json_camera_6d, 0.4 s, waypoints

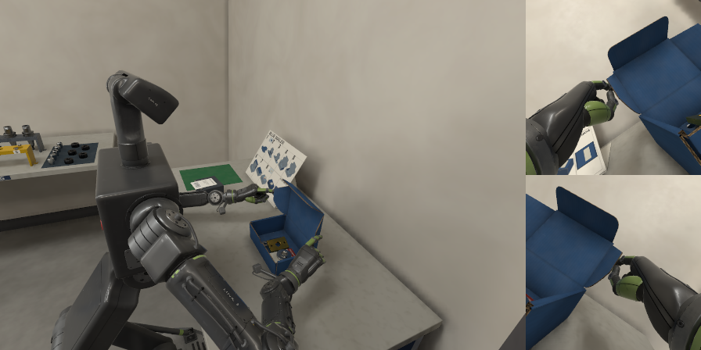R 175 271 918, 57 20 80, 40 -91 -6, 0, tips 33 78 94, 28 111 121, 6 40 64, -10 38 59, -22 38 55. L 21 117 1194, 84 47 29, -55 76 36, 0, tips 32 -78 94, 28 -112 121, 6 -40 64, -9 -38 59, -22 -37 54. Base. Camera 1569, 5 -89 -45
{"right": {"position": [0.175, 0.271, 0.918], "rotation": [-0.716, -0.352, 0.603, 0.402, -0.914, -0.057], "gripper": 0.000, "thumb": [0.033, 0.078, 0.094], "index": [0.028, 0.111, 0.121], "middle": [0.006, 0.040, 0.064], "ring": [-0.010, 0.038, 0.059], "little": [-0.022, 0.038, 0.055]}, "left": {"position": [0.021, 0.117, 1.194], "rotation": [0.053, 0.457, -0.888, -0.545, 0.758, 0.357], "gripper": 0.000, "thumb": [0.032, -0.078, 0.094], "index": [0.028, -0.112, 0.121], "middle": [0.006, -0.040, 0.064], "ring": [-0.009, -0.038, 0.059], "little": [-0.022, -0.037, 0.054]}, "base": [0.000, 0.000, 0.000]}

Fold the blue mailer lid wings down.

{"right": {"position": [0.148, 0.257, 0.932], "rotation": [-0.719, -0.345, 0.603, 0.398, -0.916, -0.049], "gripper": 0.000, "thumb": [0.033, 0.078, 0.095], "index": [0.032, 0.110, 0.121], "middle": [0.006, 0.040, 0.064], "ring": [-0.010, 0.038, 0.059], "little": [-0.022, 0.038, 0.055]}, "left": {"position": [0.025, 0.128, 1.163], "rotation": [0.049, 0.462, -0.885, -0.551, 0.752, 0.362], "gripper": 0.000, "thumb": [0.032, -0.078, 0.094], "index": [0.032, -0.110, 0.122], "middle": [0.006, -0.040, 0.064], "ring": [-0.009, -0.038, 0.058], "little": [-0.022, -0.037, 0.055]}, "base": [0.000, 0.000, 0.000]}
